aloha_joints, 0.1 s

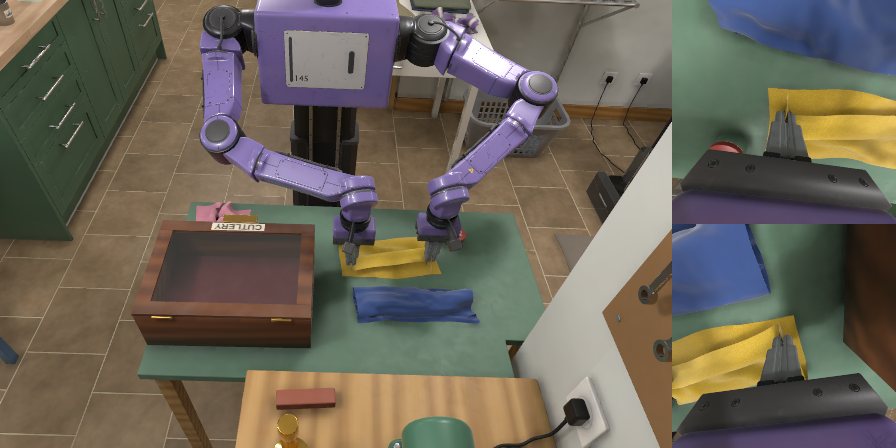R joints 63 2 99 73 -86 -108 -77, 482 76 33, 3 -1 -100, 1 -100 1, 2. L joints 70 63 88 108 -80 -88 -106, 462 273 32, 3 0 -100, 1 -100 0, 3. Torso joints 835. Base. Camera 1200 9 931, -68 2 -73, -1 100 4
[1.227, 1.100, 1.542, 1.893, -1.405, -1.529, -1.851, 0.03, 1.096, 0.029, 1.729, 1.266, -1.495, -1.881, -1.344, 0.02, 0.835, 0.000, 0.000, 0.000]

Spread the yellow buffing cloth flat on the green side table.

[1.221, 1.069, 1.535, 1.848, -1.386, -1.543, -1.865, 0.00, 1.088, 0.008, 1.732, 1.204, -1.486, -1.862, -1.391, 0.00, 0.835, 0.000, 0.000, 0.000]
